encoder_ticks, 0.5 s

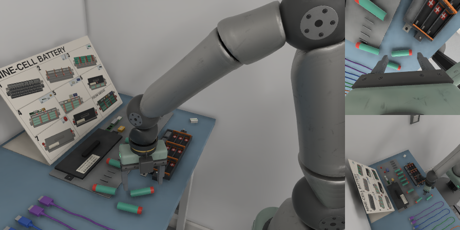R joints -15 16 -13 123 5 42 50, 444 20 847, 0 0 -100, -79 -62 1, 81. Torso joints 410. Camera 229 459 1379, 27 -80 -54, -93 -37 8
1879,2231,1896,3448,2107,2521,2617,81,410

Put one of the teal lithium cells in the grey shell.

1883,2242,1899,3451,2112,2507,2612,81,410
